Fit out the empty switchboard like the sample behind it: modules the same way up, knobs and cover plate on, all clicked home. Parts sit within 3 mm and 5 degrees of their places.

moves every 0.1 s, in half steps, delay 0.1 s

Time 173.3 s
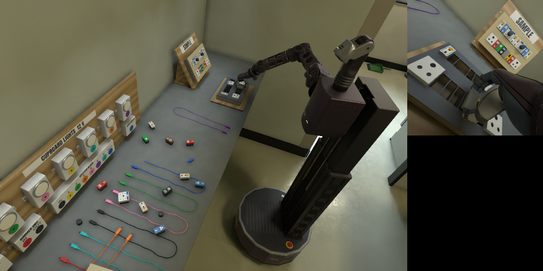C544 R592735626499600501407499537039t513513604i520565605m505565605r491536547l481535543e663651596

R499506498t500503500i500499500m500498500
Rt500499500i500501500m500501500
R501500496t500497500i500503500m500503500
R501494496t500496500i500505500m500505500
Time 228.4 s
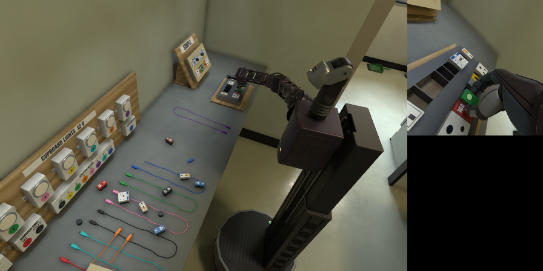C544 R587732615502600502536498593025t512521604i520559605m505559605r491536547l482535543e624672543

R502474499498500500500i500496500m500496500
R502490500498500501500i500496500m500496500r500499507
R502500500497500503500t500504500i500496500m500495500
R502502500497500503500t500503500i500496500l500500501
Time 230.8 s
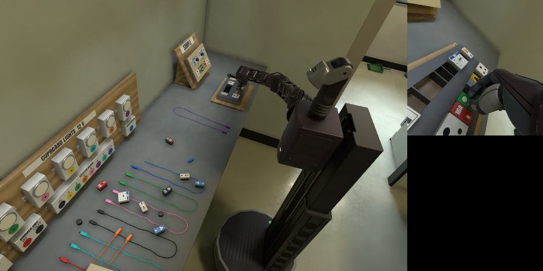C544 R588733616500600498536502593004t513531604i520548606m505548605r492533554l482533549e623672543

Rt500499500
hold
R500490498r500500501
R501476496
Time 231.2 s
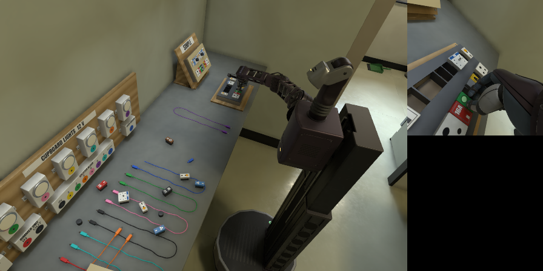C544 R588732616500600498536502593006t513530604i520549605m505548605r492533555l482533550e623672543

R497460487502494500500t500488500i500512500m500512500
R487448468504484501500t500485500i500515500m500515500
R473454442504466501500
R460472410502448500500
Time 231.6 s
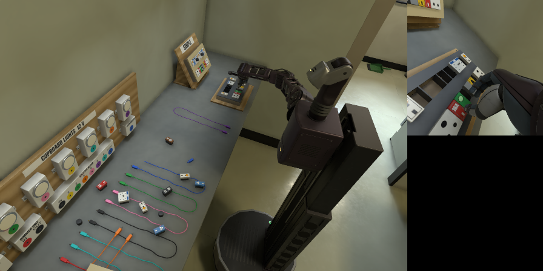C544 R584723608500600501520499598033t513517604i520563605m505562605r492533556l482533550e632663545

R449492387500436500500
R445502378498430500500
R445504378496428499500
R446502380498428500500
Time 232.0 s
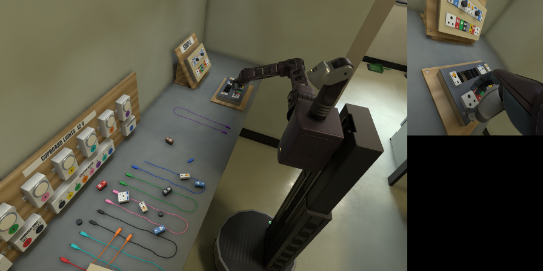C544 R575723587500600501478499598035t513515604i520564605m505563605r492533556l482533550e637647546

R446502382498430501500e509484498
R444502380498430501500e504498499
R442502379498428501500
R444504380500428500500
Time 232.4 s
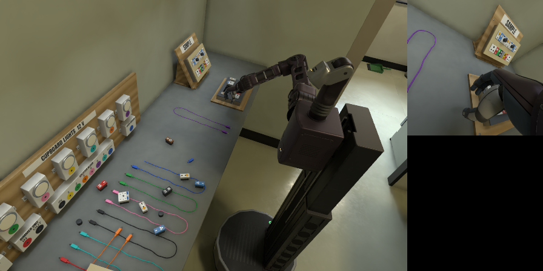C544 R564724563500600500434500575036t513515604i520564605m505563605r492533556l482533550e638645545

R444502382500430500500
R444502382498430500500
R444500380498428501500
R444502380500428502500
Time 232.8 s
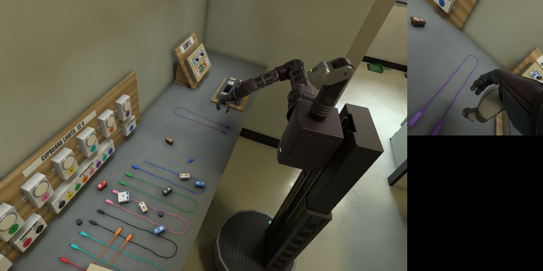C544 R553724539500600500406500535036t513515604i520564605m505563605r492533556l482533550e636655546

R444502382500430502500
R443502384500430500500
R445502384500430500500
R445502384500430500500
